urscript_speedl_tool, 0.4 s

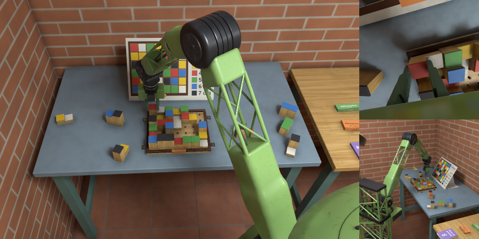R -116 1013 960, 0 100 0, 100 0 5, 34. Base. Camera 1074, 0 75 66, 100 -1 0

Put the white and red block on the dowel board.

speedl(in_tool([-0.004, 0.002, 0.026, 0.00, 0.00, 0.00]), a=5)
rq_move(255)
set_base([0.000, 0.000, 0.000])
